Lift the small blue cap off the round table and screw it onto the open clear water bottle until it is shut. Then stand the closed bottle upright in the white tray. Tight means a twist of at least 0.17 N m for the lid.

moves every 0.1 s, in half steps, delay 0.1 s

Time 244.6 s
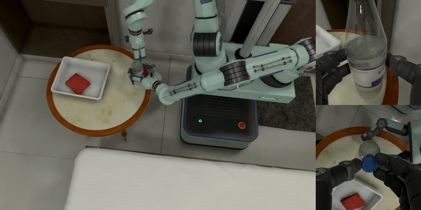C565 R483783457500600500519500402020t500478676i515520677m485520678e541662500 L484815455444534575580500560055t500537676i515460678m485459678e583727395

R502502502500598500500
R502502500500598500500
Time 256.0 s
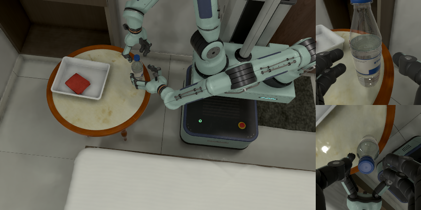C565 R483784457501599490581505558065t500455676i515543678m485543678e539647460 L493809443443534575580500560089t500557676i515445678m485445678e591716384

R497502522476528492500e475510508 L553438429
R499506520476528492500t500496500e462510496 L542444445
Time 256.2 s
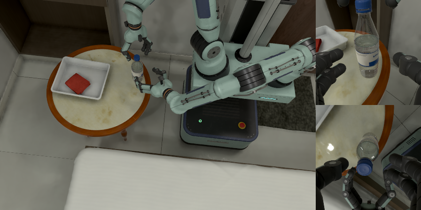C565 R483784459503598481587507549078t500449676i515549678m485550678e537648461 L499803435443534575580500560089t500557676i515445678m485445678e597709379

R499510518477526490500e443514478 L528460464
R499516518477526488500
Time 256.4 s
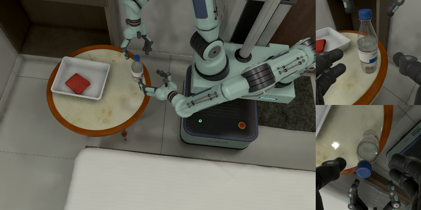C565 R483784461503596473591508540082t500447676i515552678m485552678e531649459 L503797430443535575580500560089t500557676i515445678m485445678e600705377

R499522514479522489500 L502496498
R499526510481518489500
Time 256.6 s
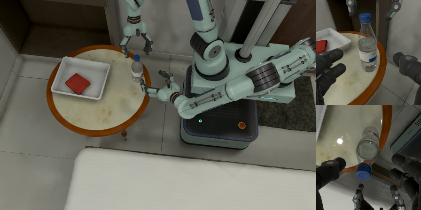C565 R483786463505593464595507530082t500447676i515552678m485552678e522652454 L504796429444535575580500560089t500557676i515445678m485445678e601704377

R500530506483516491500
R500542502483516491500e396564469 L500500500
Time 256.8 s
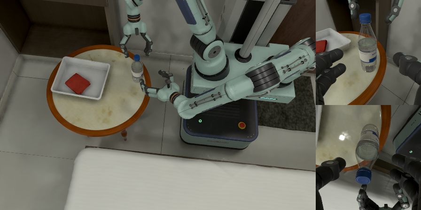C565 R483789463506591458597505524082t500447676i515552678m485552678e511658448 L504796429444535575580500560089t500557676i515445678m485445678e601705377

R502556494483514491500
R505566488483512491500
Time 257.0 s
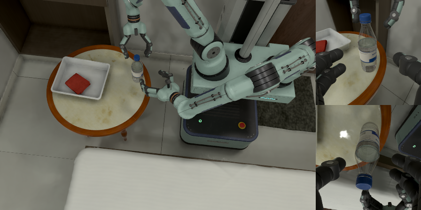C565 R483793463506588452598503518083t500447676i515552678m485552678e500665446 L504796429444534575580500560089t500557676i515445678m485445678e601704377

R505566480486510493500
R506558474492506495500
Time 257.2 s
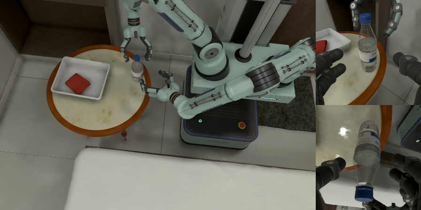C565 R483800461507584447599501514083t500447676i515552678m485552678e491673446 L504796429444535575580500560089t500557676i515445678m485445678e601705377

R504544474
R503532480
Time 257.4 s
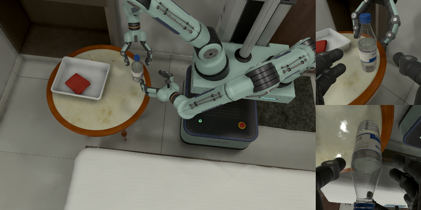C565 R484806459507583445599500513083t500447676i515552678m485552678e487677445 L504796429444535575580500560089t500557676i515445678m485445678e600705377

R503516488
hold
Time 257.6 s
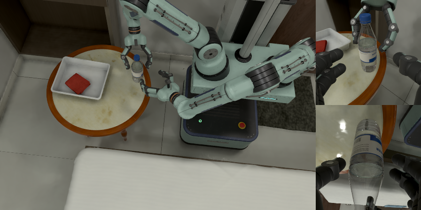C565 R484809457507583445599500513083t500447676i515552678m485552678e486679444 L504796429444534575580500560089t500557676i515445678m485445678e600705377

hold
Rt500501500i500499500m500499500
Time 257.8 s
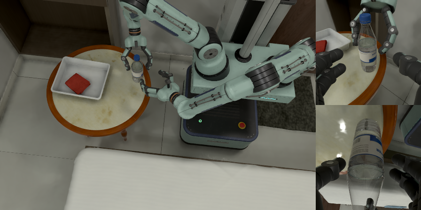C565 R484809456507583445599500513083t500447676i515552678m485552678e486679444 L504796429444534575580500560089t500557676i515445678m485445678e600705377

Rt500504500i500496500m500496500
Rt500505500i500495500m500495500
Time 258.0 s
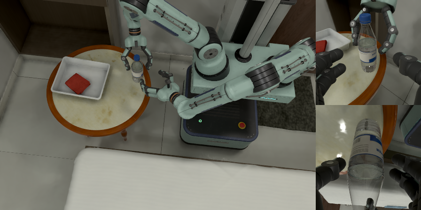C565 R484809456507583445599500513081t500448676i515551678m485551678e486679444 L504796429444534575580500560089t500557676i515445678m485445678e600705377

Rt500505500i500495500m500495500
Rt500505500i500495500m500495500
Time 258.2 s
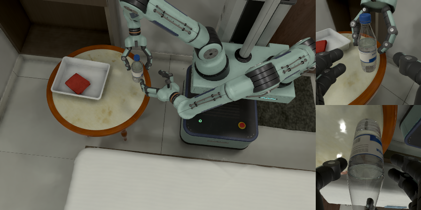C565 R484809456507583445599500513074t500451676i515548678m485548678e486679444 L504796429444534575580500560089t500557676i515445678m485445678e600705377

Rt500505500i500495500m500495500
Rt500505500i500495500m500495500
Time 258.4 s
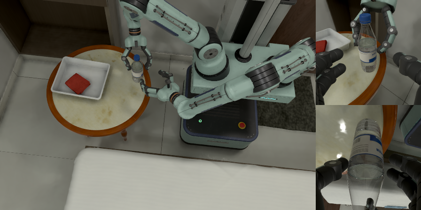C565 R484809456507583445599500513069t500454676i515545678m485545678e486679444 L504796429444534575580500560089t500557676i515445678m485445678e600705377

Rt500500501i500495500m500495500
Rt500499500i500495500m500495500
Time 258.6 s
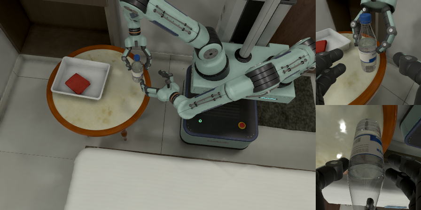C565 R484809456507583445599500513065t500455677i515542678m485542678e486679444 L504796429444534575580500560089t500557676i515445678m485445678e600705377

Ri500495500m500495500
R500500500i500495500m500495500
